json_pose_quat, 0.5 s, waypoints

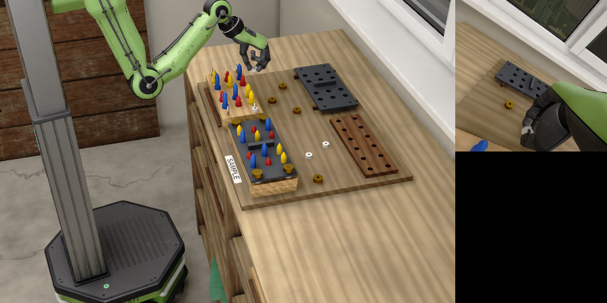R 490 -239 131, 0 0 -100, 95 -33 0, 10, tips 16 33 124, 24 57 125, 7 58 126, -10 41 59. Base. Camera -201 -1744 1060, 29 74 -60, 92 -39 -4
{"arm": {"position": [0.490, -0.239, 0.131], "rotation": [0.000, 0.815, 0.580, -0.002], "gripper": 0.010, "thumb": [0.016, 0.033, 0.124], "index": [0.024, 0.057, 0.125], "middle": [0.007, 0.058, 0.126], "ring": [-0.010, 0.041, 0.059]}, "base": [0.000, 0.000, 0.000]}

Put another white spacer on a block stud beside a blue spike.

{"arm": {"position": [0.477, -0.156, 0.146], "rotation": [-0.003, 0.707, 0.707, -0.002], "gripper": 0.000, "thumb": [0.015, 0.040, 0.122], "index": [0.023, 0.055, 0.124], "middle": [0.006, 0.055, 0.124], "ring": [-0.010, 0.042, 0.059]}}
